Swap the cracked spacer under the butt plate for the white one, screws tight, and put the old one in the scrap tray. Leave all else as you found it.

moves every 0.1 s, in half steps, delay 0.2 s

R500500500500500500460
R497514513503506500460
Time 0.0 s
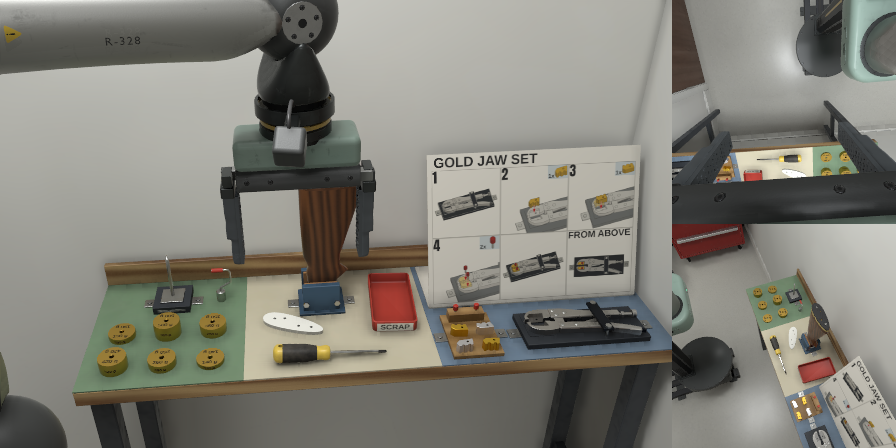C530 R487591390500600500400500491110e401537363

R495536532506516499465
R491556549507524501500
R488568562510530500500
R489574568511534499500
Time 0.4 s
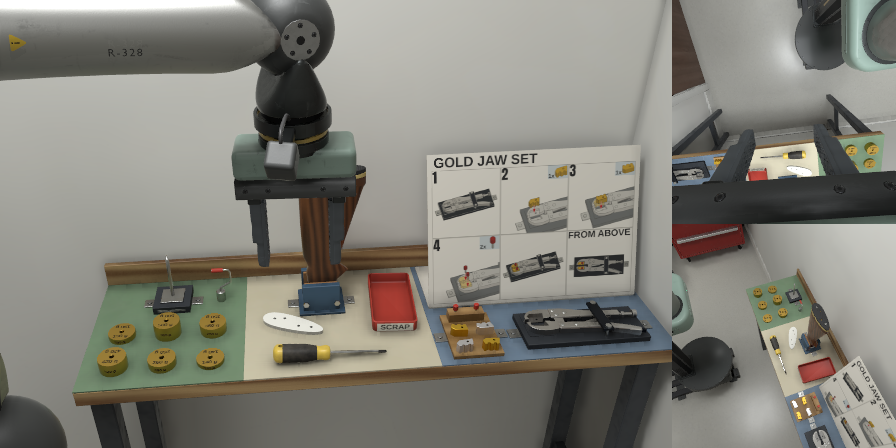C530 R486598397500600503400500501060e402537363

R489576568512534497500
R489576568512534497500
R489574568512534497500
R490574567511532496500
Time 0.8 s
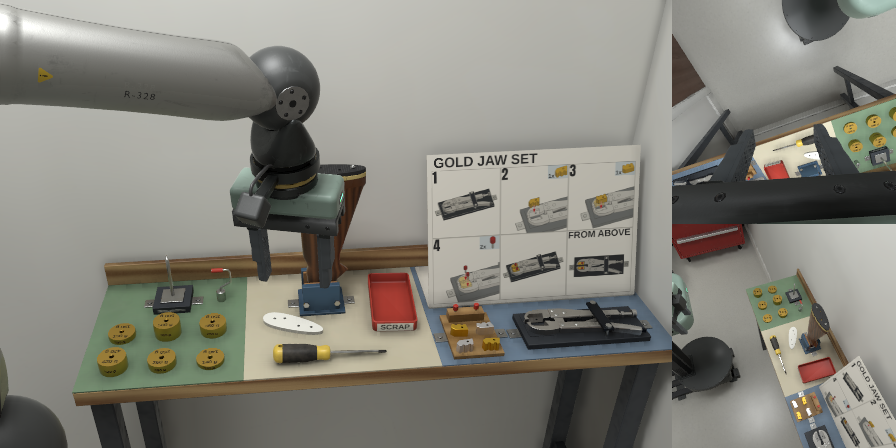C530 R484615412503599512404500527060e404537364

R492574568511532493500
R492574568511534493500
R492574568511534493500
R491574565511534493500
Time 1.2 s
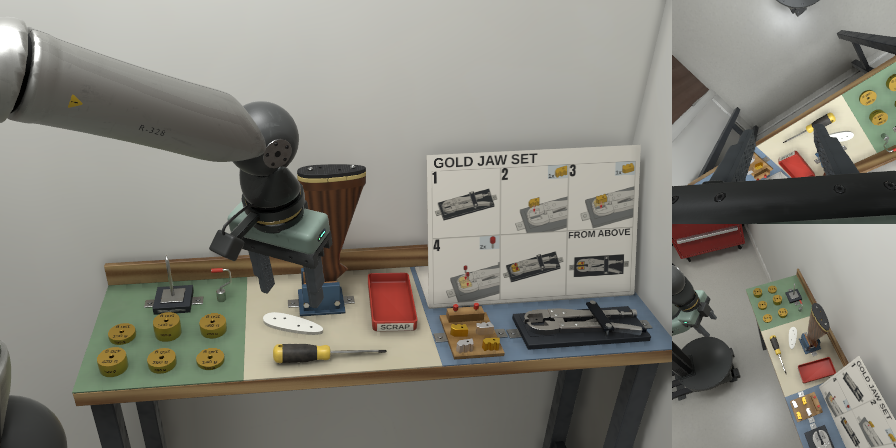C530 R481632426511598517414500551060e410537366

R491576565509534492500
R491574565509532492500
R493568563509530492500
R492566561508530491500
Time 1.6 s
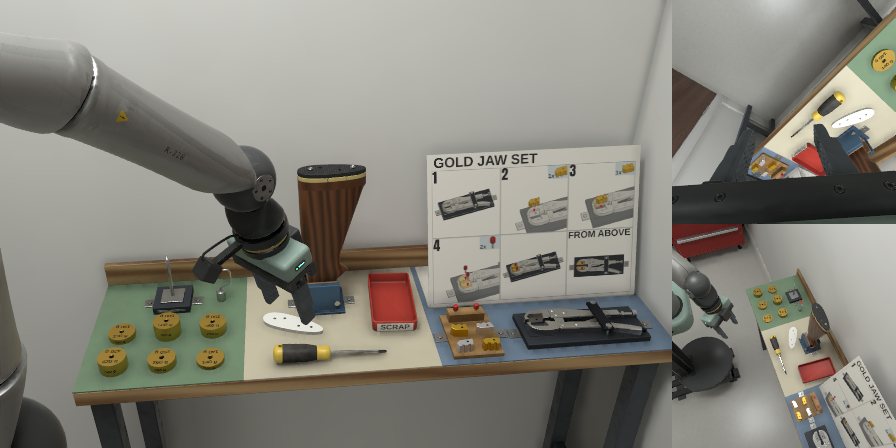C530 R479648441520596520430500571060e423537372

R492566561508530491500
R492566561508530491500
R492570561506530489500
R493572563504532488500
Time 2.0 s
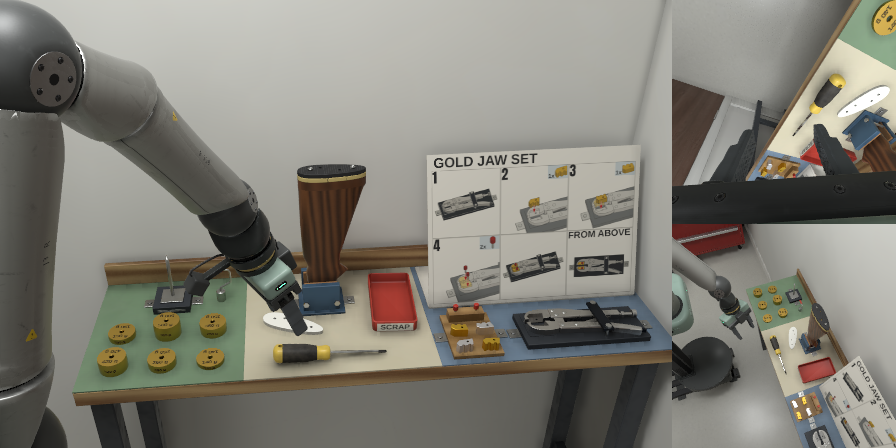C530 R477663454531593519448500585060e435541386

R494574565504534488500
R495574563506534487500
R494572565506534487500
R492568561503532487500e492568599
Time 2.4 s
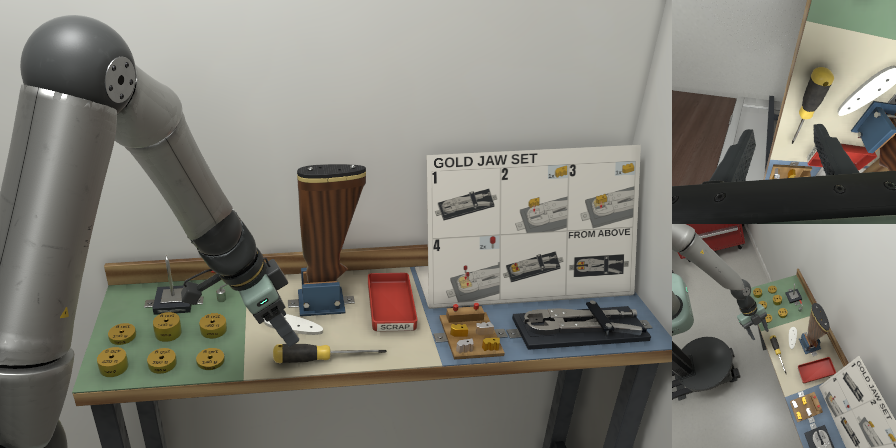C530 R475680467542590513471500596060e436552411

R496558550500526490500
R497542536501518493500
R498520519501510496500
R499506504
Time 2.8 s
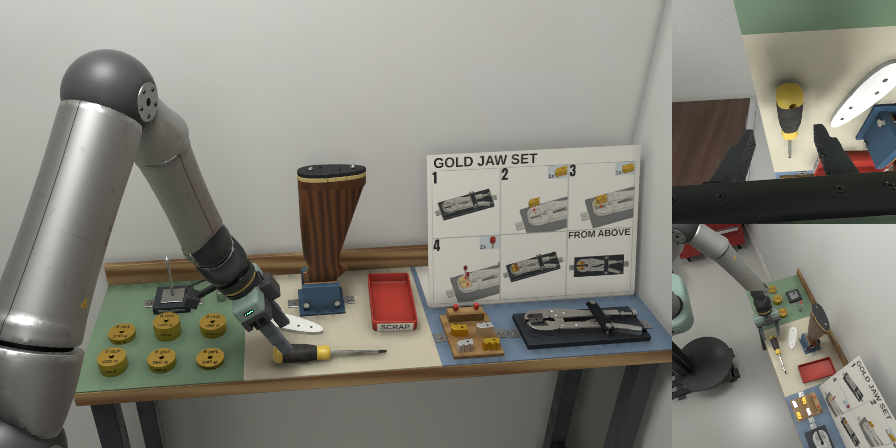C530 R474692478550587504491500600060e435565429

hold
hold
R517526501500498500485
R532550502
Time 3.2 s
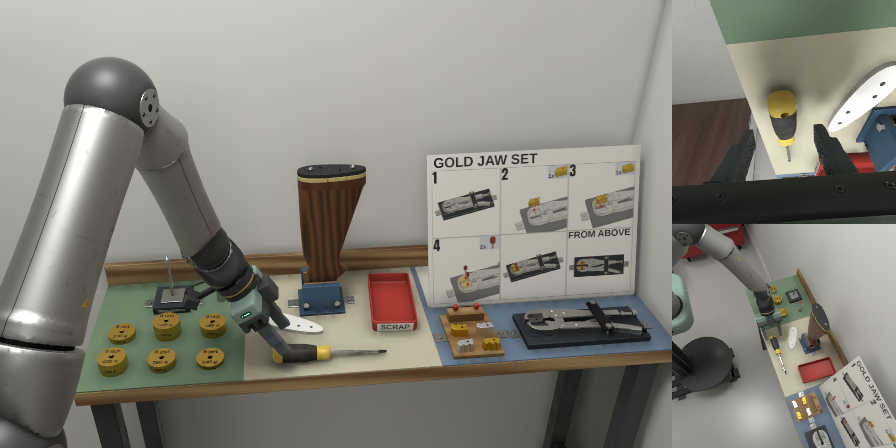C530 R473693479551586504492500600060e434566430

R530548501
R520532501501500498500
R512520502
R507512501
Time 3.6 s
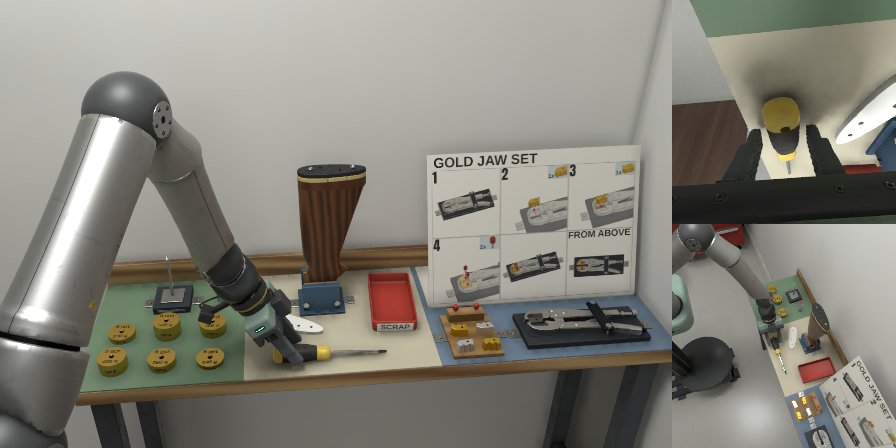C530 R479702479551586504491500600045e436572435

R503504500
R500502500
R499500502500500500460
R500500500500500500460
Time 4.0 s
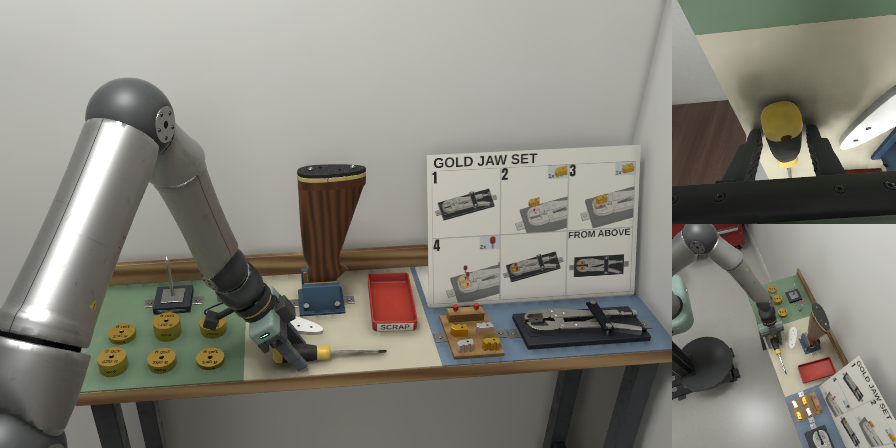C530 R480704479551586504491500600045e436574436

R500500500500500500467
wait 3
R500494500
R500482500e507482498
R500464500e507464498
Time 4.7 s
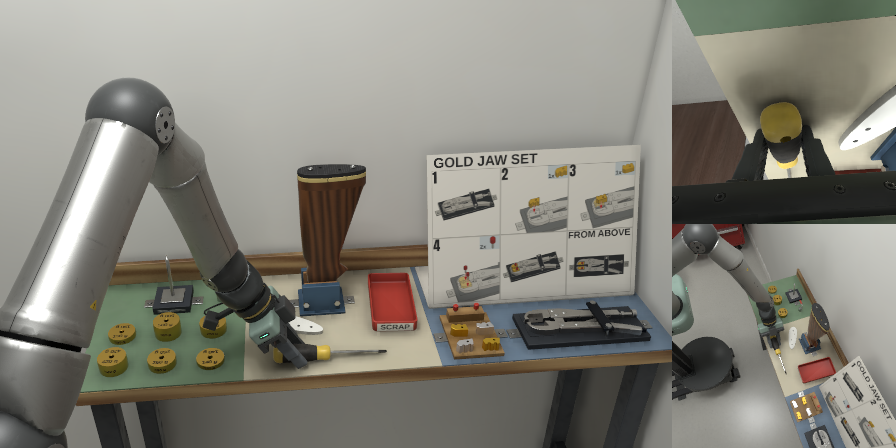C530 R480704479551586504492500600033e436573436

R503454500e501454498
R500454500e500454497
R500458500e500458500
R500472500e498470506
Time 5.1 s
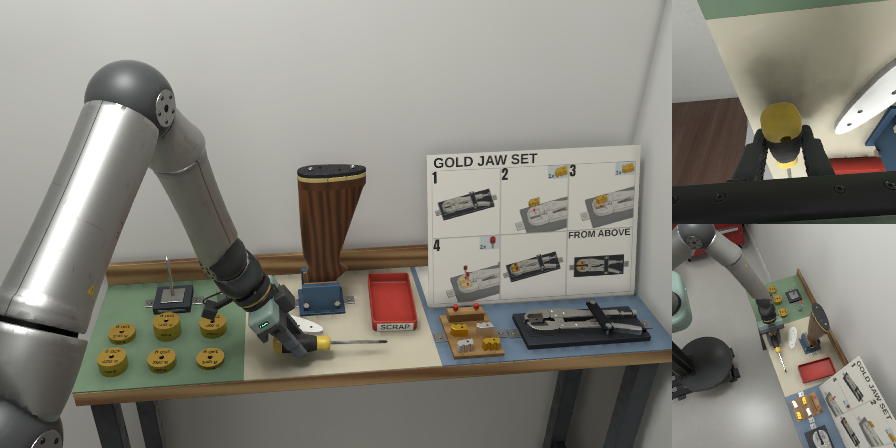C530 R480696479551586504492500600033e437564435

hold
hold
hold
hold
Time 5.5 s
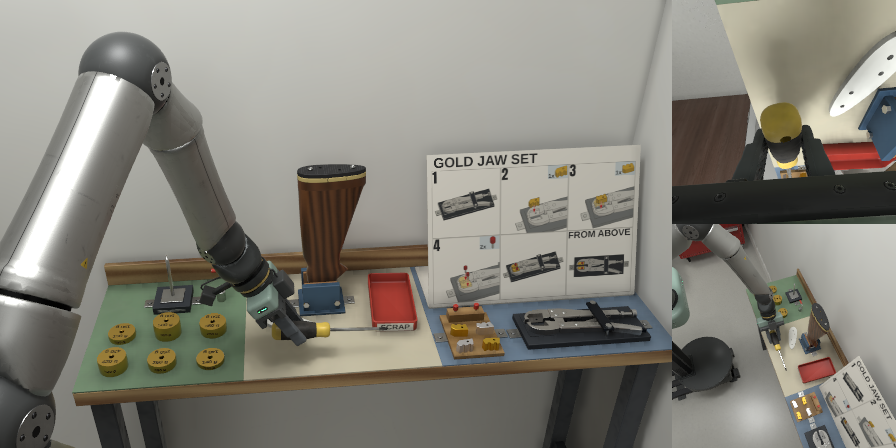C530 R480691479551586504492500600033e437561436

hold
R498470499500512510500
R497438500499524520500
R499418502502530527500
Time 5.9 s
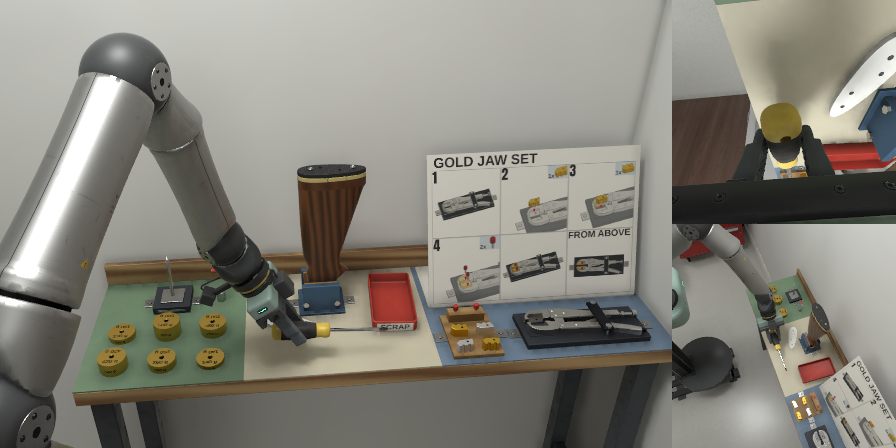C530 R480691479550586503493500600033e439559434

R497408503503536531500e556458427
R497402503505538532500e549462426
R497400503508538532500e535466434
R495400506511538532500
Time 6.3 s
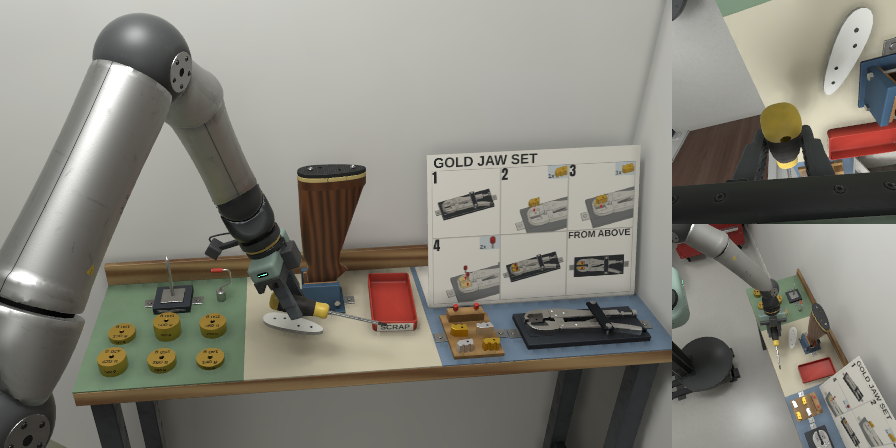C530 R480672479531595495518499598033e450550419

R497400507512538533500
R497400507513538531500
R497398510516538528500
R497398510517538527500
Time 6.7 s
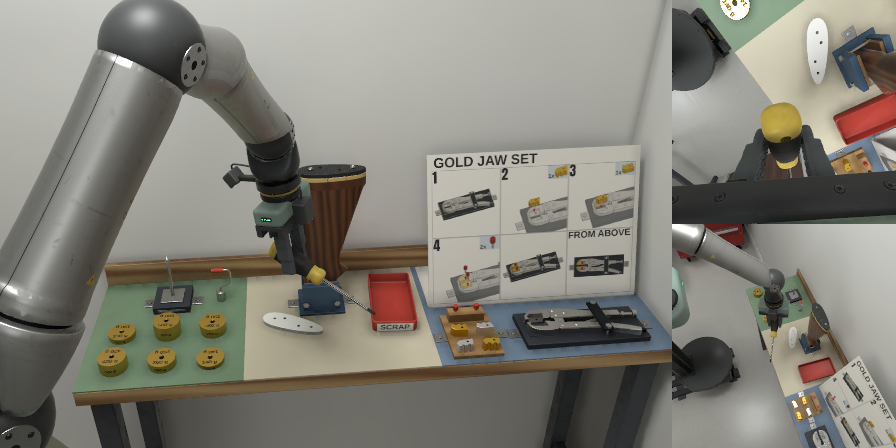C530 R479650481507600497545499589033e453543407

R498398512520538526500e500476449
R501398511524538524500
R501398511525538523500
R502396514525536520500
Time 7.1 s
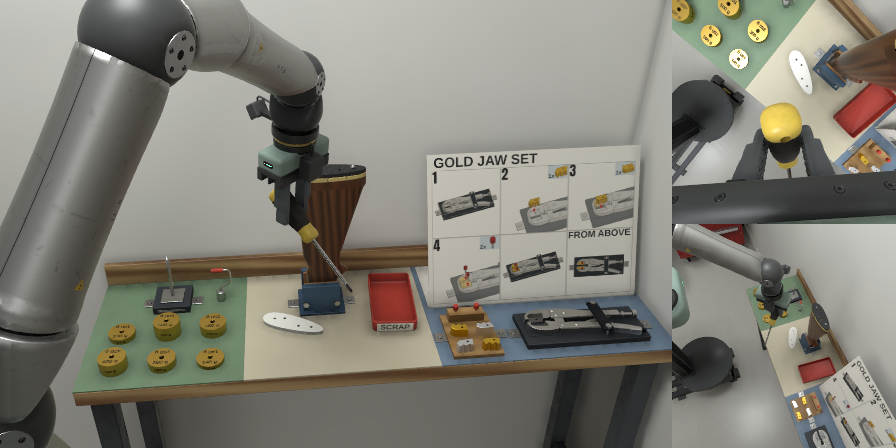C530 R478628483488598513569499572032e453538396

R503398515526536518500
R505404519527538517500
R506412528529538515500
R510426542530538511500
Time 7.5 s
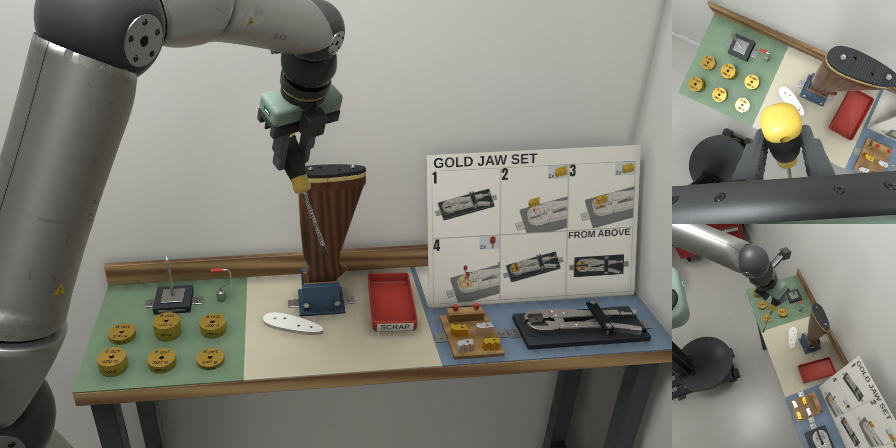C530 R479606486480591536587499550032e446532387

R512442556531538509500
R512460571532538508500e498498499
R514474585532538505500
R516486595534538502500
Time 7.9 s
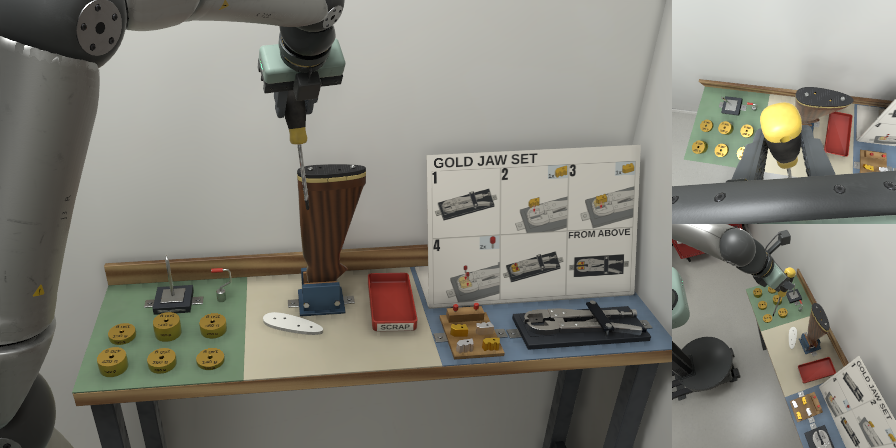C530 R481591497486578561597500522032e443530385

R515494599533536501500
R514498585527530498500
R510500564521522496500
R504500534512514497500
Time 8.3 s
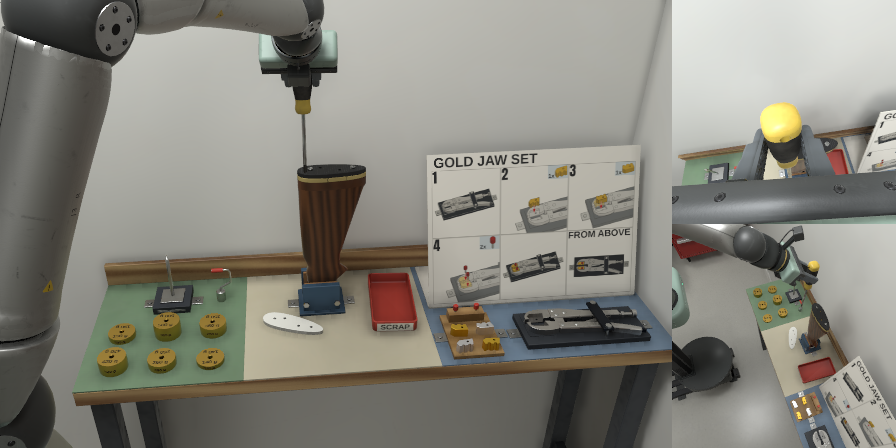C530 R484588517504562579600500495032e445533391

hold
R500500500
hold
R500502500
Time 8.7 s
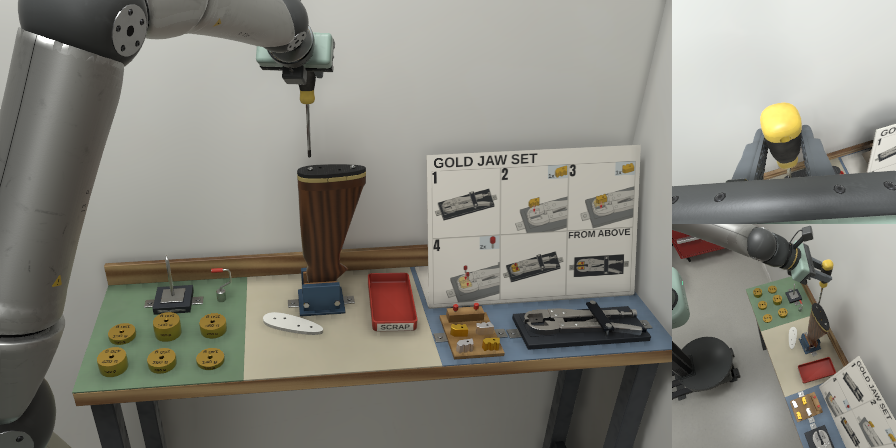C530 R485588523511555583599500486032e445533394

R501510498497504500500
R504518495499510502500
R500518497500508500500
R500514497
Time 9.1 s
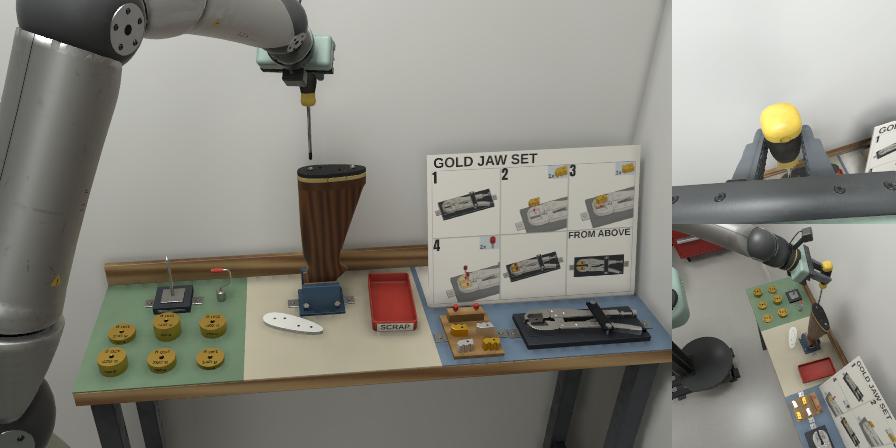C530 R485590523514556582599500483032e443533394

R500510500
R500510500
R500510500
R500510500
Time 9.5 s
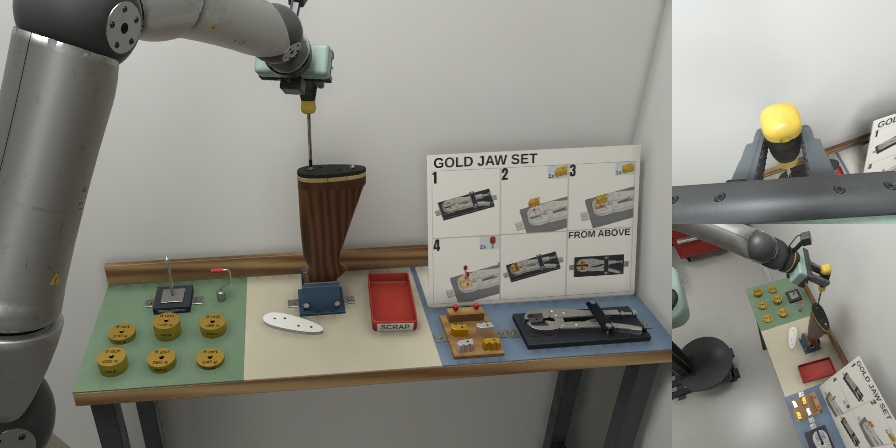C530 R485592523515556581598499482032e443533395

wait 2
R502506501
hold
R502506501500498500500
R499508502500484500500
